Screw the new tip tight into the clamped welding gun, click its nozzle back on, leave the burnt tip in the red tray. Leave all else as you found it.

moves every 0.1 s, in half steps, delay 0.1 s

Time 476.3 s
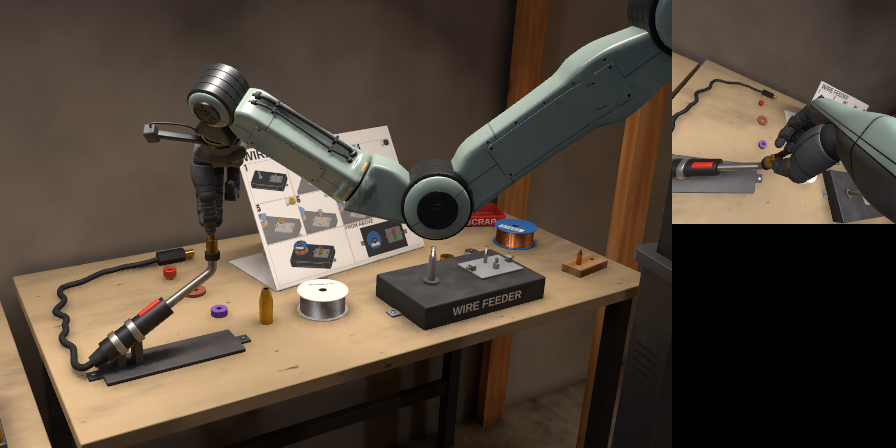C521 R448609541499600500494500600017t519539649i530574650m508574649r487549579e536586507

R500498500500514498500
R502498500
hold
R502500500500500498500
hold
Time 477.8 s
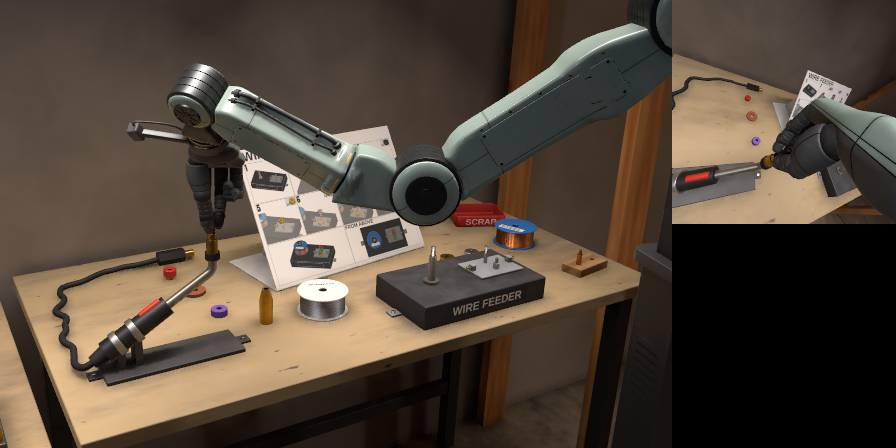C521 R449608541500600500506500600002t520544649i531564650m509566650r487549579e531581506

R500500500500466500500t501513496i499496499m499495498
R500500502500452500500m500495498r500500496
R502500502500446502500i499495498r500500497
R502500502500450502500r500500497
R500498502500466500500r500501497
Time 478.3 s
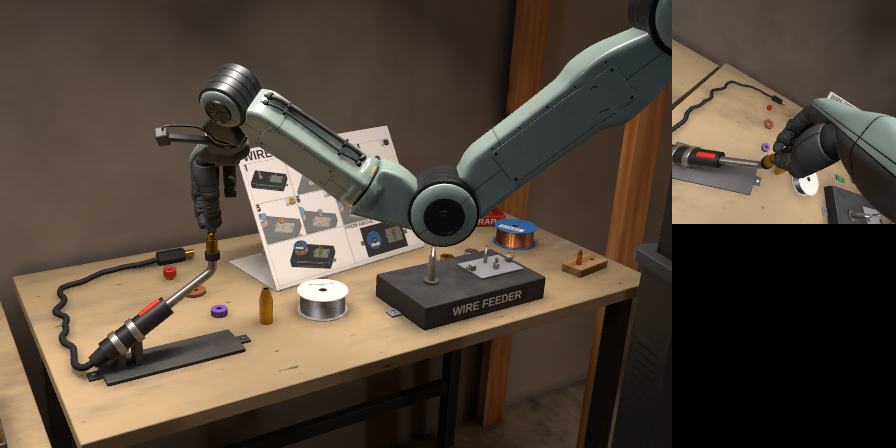C521 R449609541500600500467500594000t520547648i530564649m508566649r487549574e538589508

R498496502500484500500r500501497
R498494502
R500492502r500501497
R500490502
R500488500
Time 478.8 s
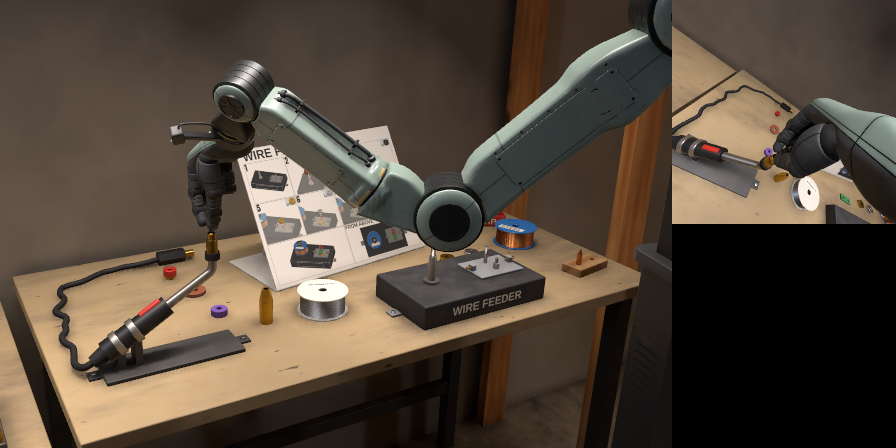C521 R449607541500600501456500590000t520547648i531564649m508566649r487550569e541592509

R500490498r500501498
hold
hold
hold
R500496502t500509497i499496499
R500490502t500508497m500496498
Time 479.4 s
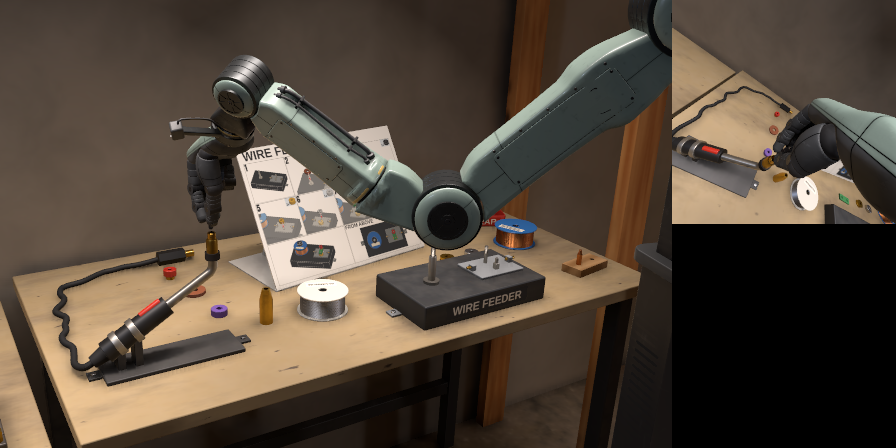C521 R449606541500600500456500590000t520547648i531564649m508566649r487551567e540591509

R504482504i499497499
R510478512500502500500t500507498
R530484537500504500500t501508498m499497499
R552494560498506500500
R567504573498506500500
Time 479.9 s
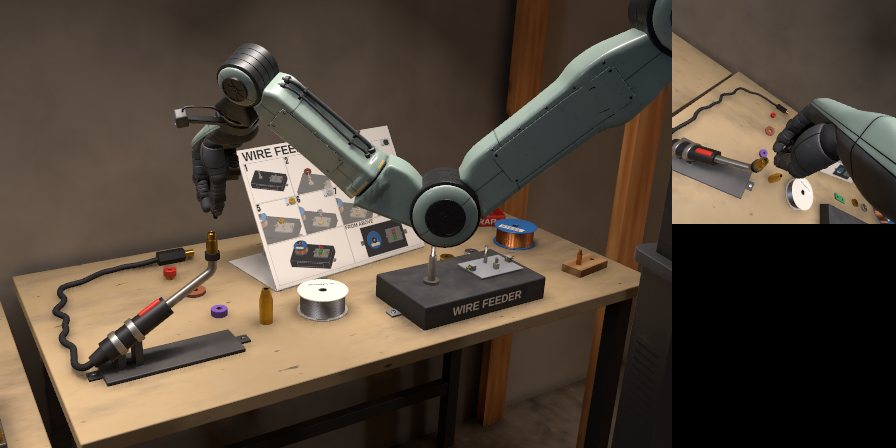C521 R451602545500600501458499591000t520546648i530564649m508566649r487551567e540591511

R575506579500506500500
R579508577500508498500
R581508573500508498500
R583508571502508498500
R585506571502508500500
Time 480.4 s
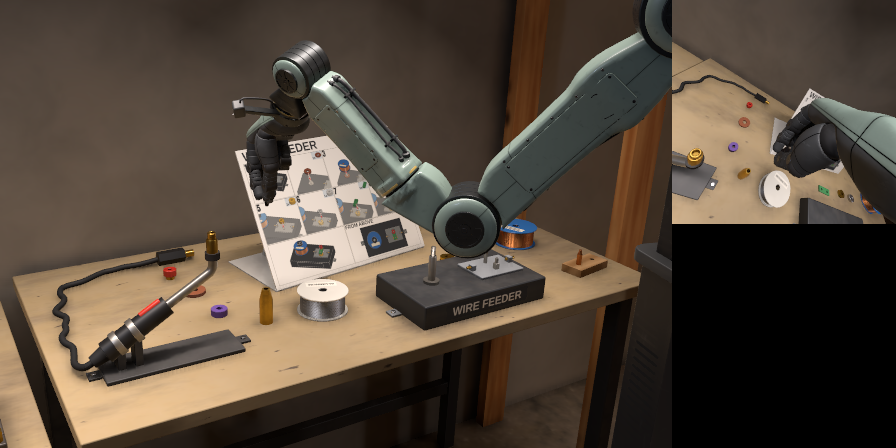C521 R472603566500600499464500593000t520547648i530565649m507567650r487551567e552599520

R583506571500510500500t500506498
R583508571500510498500
R583508571500508498500
R581508571500508498500t500507498m500496498
R581508573502510498500
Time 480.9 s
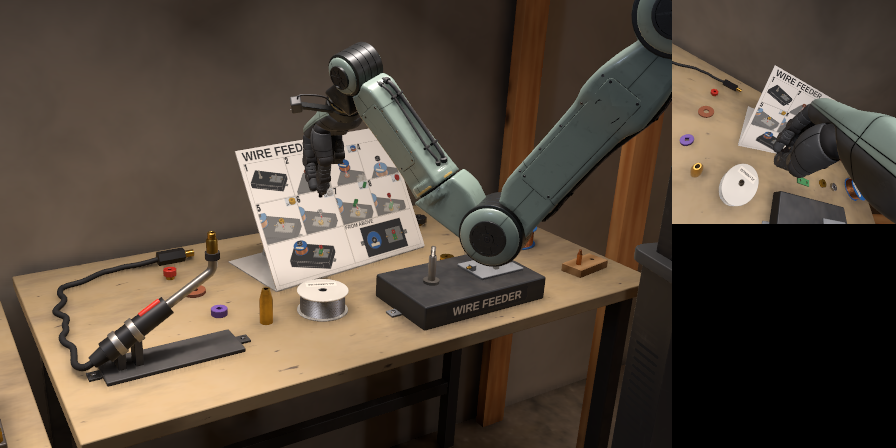C521 R493605584500600500471500596000t519547648i530565649m507567650r487551567e565606528

R581508573502510500500
R579510573500510500500
R579508575500510500500
R581508573500510498500
R583510571502510498500
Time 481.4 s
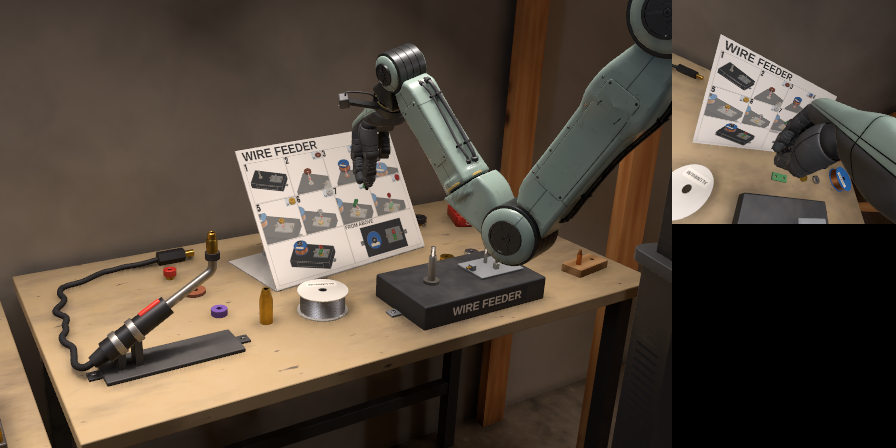C521 R516608604499600500479500598000t519547648i530565649m508567649r487551567e576608535

R581510571502510500500
R579508573502510500500
R575506579502510500500
R569506583500508500500
R564506589500508498500
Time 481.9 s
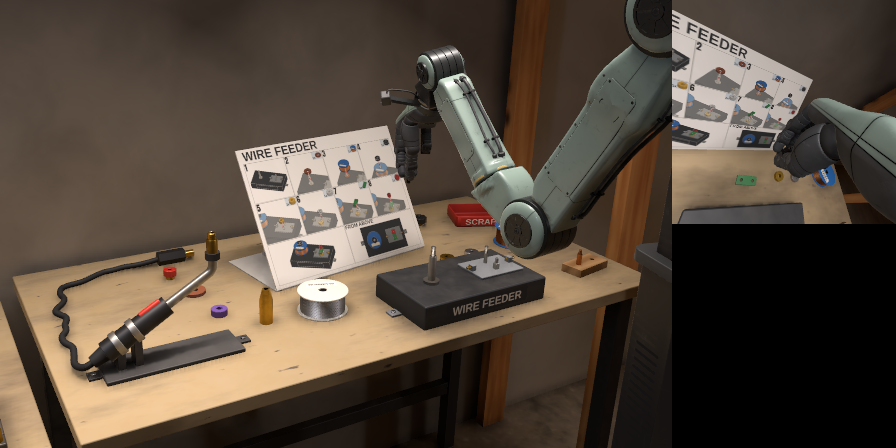C521 R538610625500600500488500599000t519547648i530565649m508567649r487551567e585608543

R560508592502508498500
R552506594502508500500
R548504596502506500500
R544504600502506500500
R542504600502506500500
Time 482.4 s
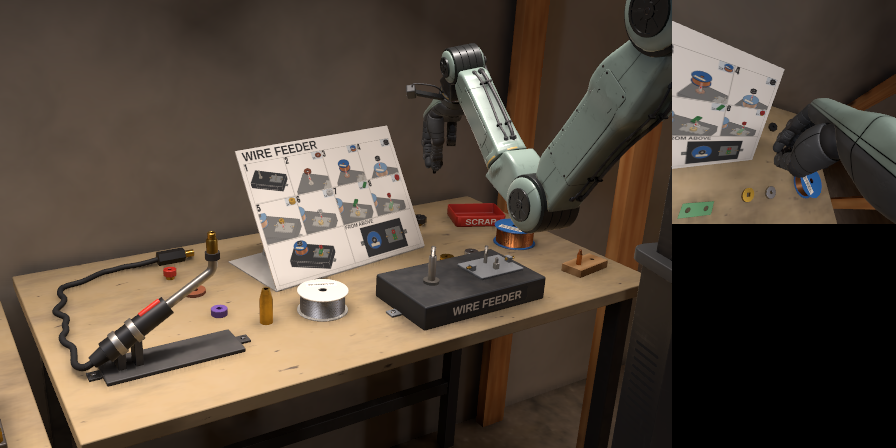C521 R557612653500600499496501600000t519547648i530565649m508567649r487551567e590602557

R544504598504506500500
R548504596504506500500
R554502594502506500500
R556502594
R558504592504504500500
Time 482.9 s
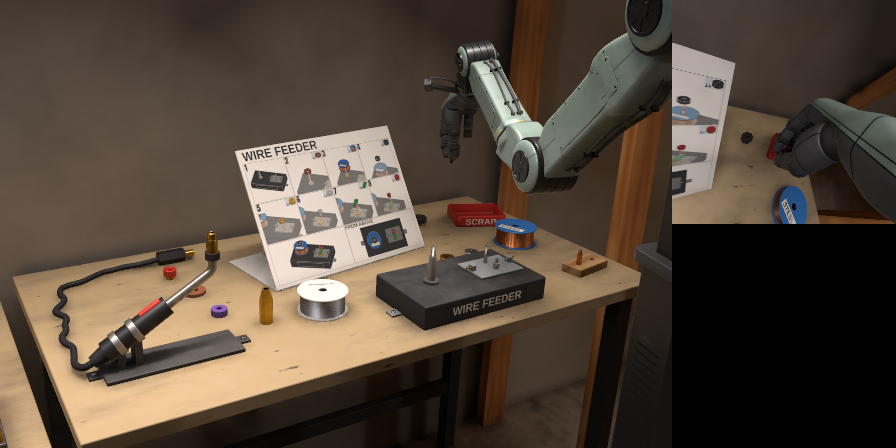C521 R570614680500600499502501600000t519547648i530565649m508567649r487551567e594590574

R562504588504506500500
R557508574502506500500
R549512562502504500500
R540520554504502500500
R532534541504502500500
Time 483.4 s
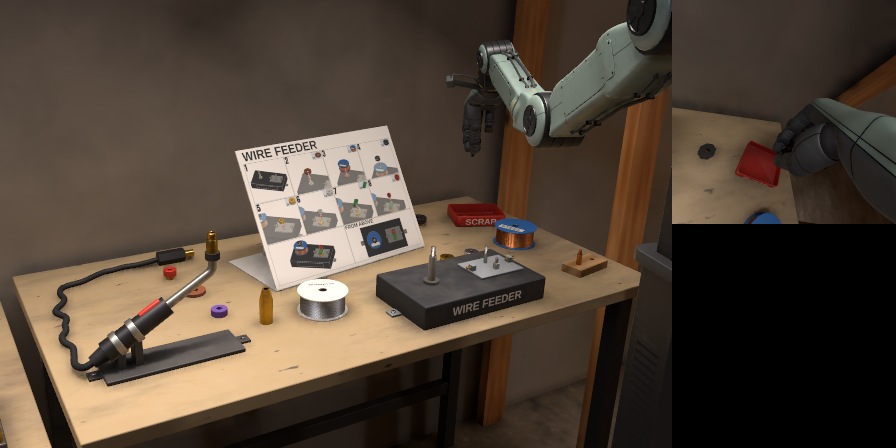C521 R585616700500600498506502600000t519547648i530565649m508567649r487551567e601573588

R521548529
R515548521502502500500
R506538512
R498526502
R496512500
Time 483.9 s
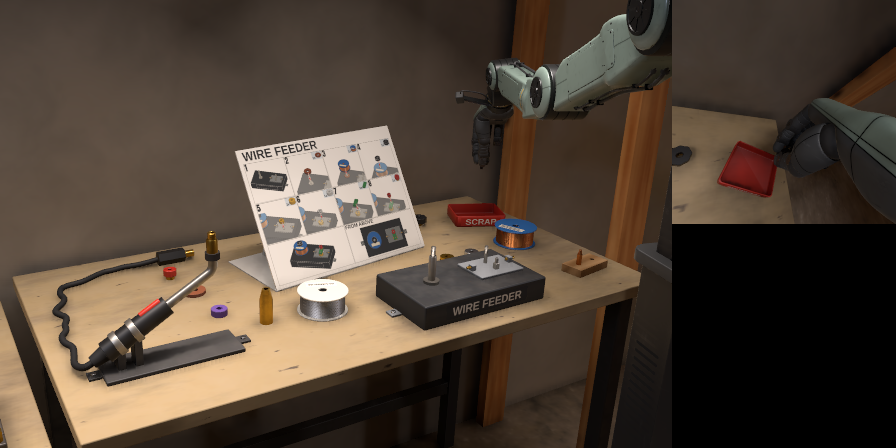C521 R593626710500600499508501600000t519547648i530565649m508567649r487551567e604562594

hold
hold
hold
R498504500
R498514498e500516498
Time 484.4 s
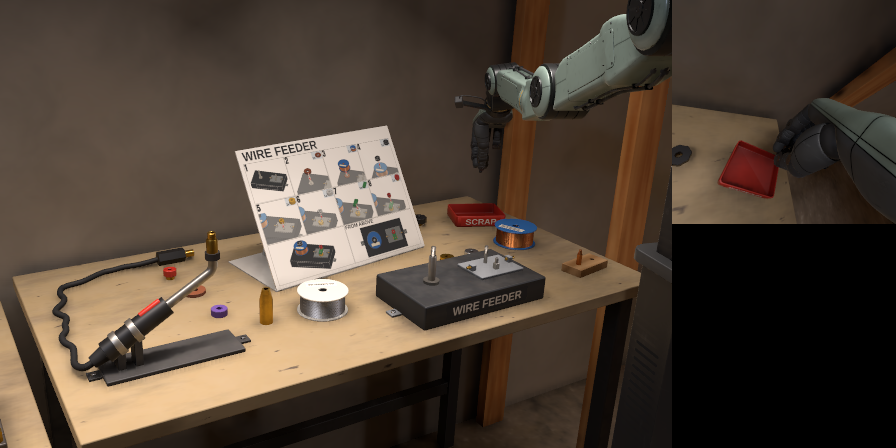C521 R593629710500600500508500600000t519547648i530565649m508567649r487551567e604562594

R500526498e500534498
R500540500e500540500
R500548502e500538502
R500550500e500538502
R500544500e500538500
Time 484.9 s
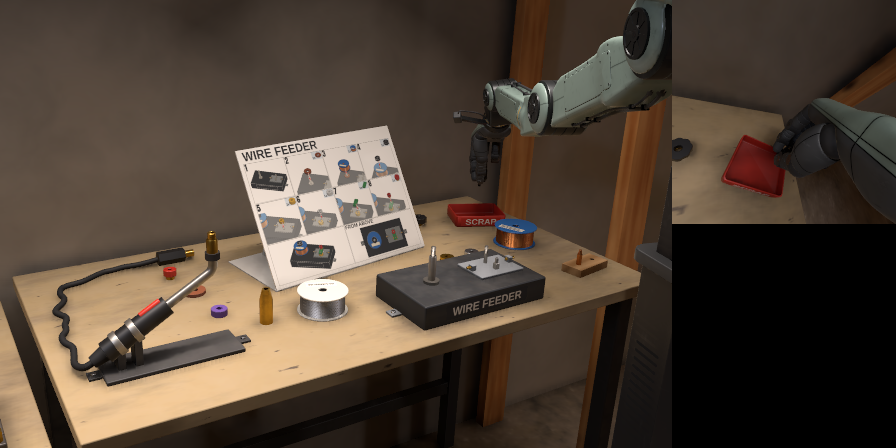C521 R593639710500600500508500600000t519547648i530565649m508567649r487551567e603570594

R500538500e500540500
R500538500e500542500
R500540500e500542500
R500542500e500542500
R500540500e500542500
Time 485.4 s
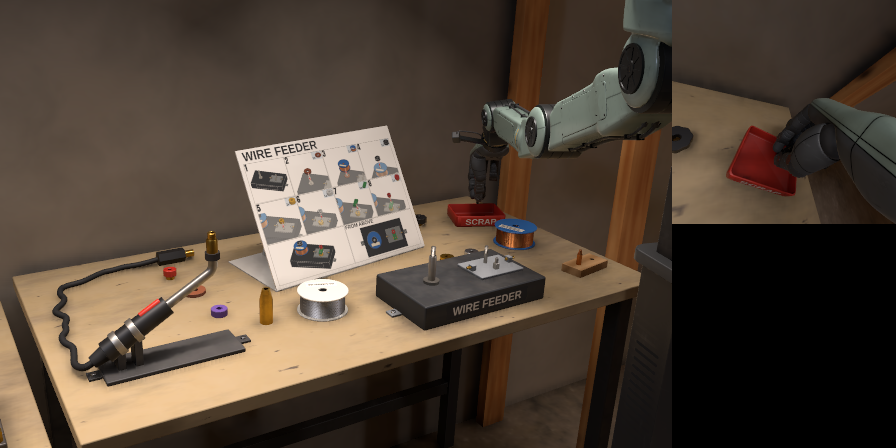C521 R593651710500600500508500600000t519547648i530565649m508567649r487551567e603581594

R500536500e500544498
R500524500e500544498
R500510500
hold
hold
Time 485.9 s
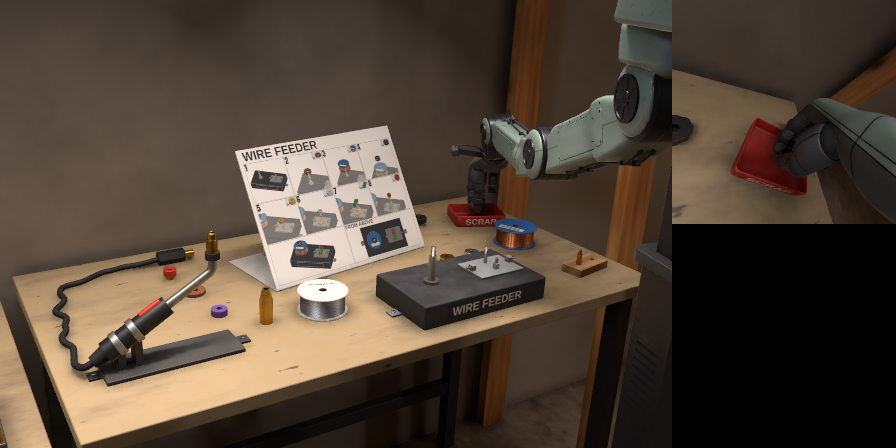C521 R593658710500600500508500600000t519547648i530565649m508567649r487551567e603592594

R500502498
hold
hold
R500506500
R500512498
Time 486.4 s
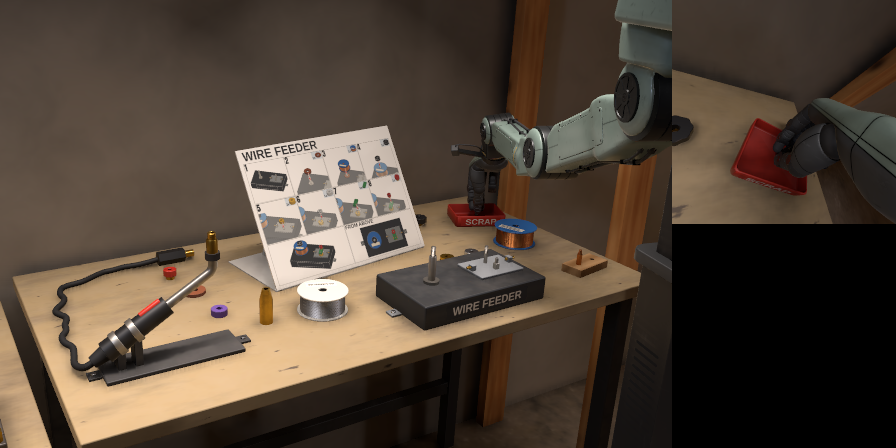C521 R593658710500600500508500600000t519547648i530565649m508567649r487551567e603591594

R500514500
R500514500
hold
hold
Rt500506498m500497499
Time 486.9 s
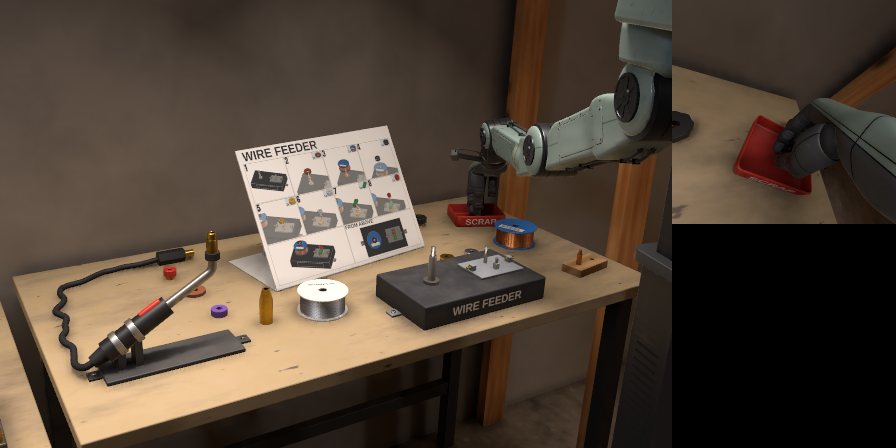C521 R593661710500600500508500600000t519547648i530564649m508567649r487551567e603590595

R500502500t500502500i500499500m500499500
Rt500499500i500501500m500501500
R500500500
R500488500t500499500i500501500m500501500
R500470500i500501500m500501500
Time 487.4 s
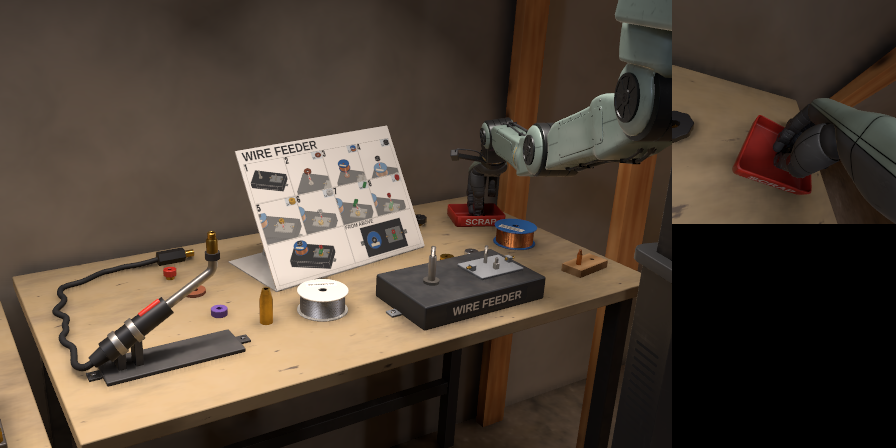C521 R593660710500600500508500600002t519545649i531566650m508568650r487551567e603590595

R500442500t500497500i500503500m500503500
R502422496t500494500i500508500m500507500r500499503
R511428486500498500500t500490500i500513500m500512500r500498507
R525450471500494500500t500488500i500513500m500512500r500497508
R532464461498494500500t500488500i500512500m500511500r500498508
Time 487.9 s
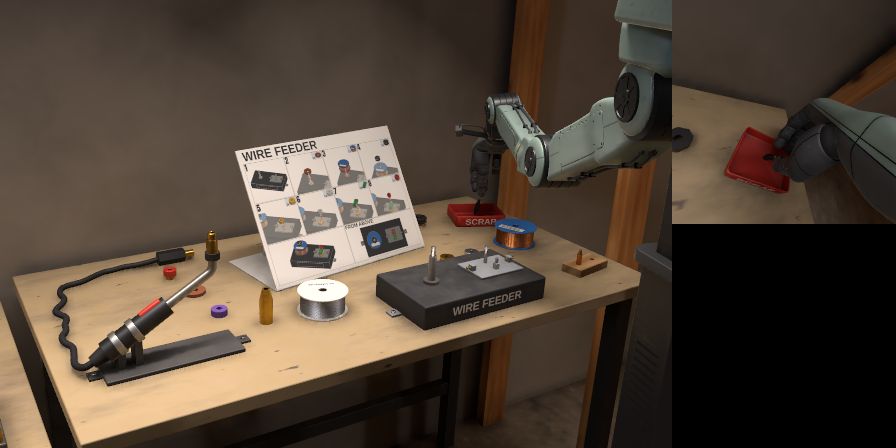C521 R595644708500600501507499600019t519538649i531575649m508577650r487550572e604595592

R542478448498492500500t500491500r500499506
R552494438498490500500m501503500
R557502426498490500500
R561502417498488500500r500500501
R562502409498486500500
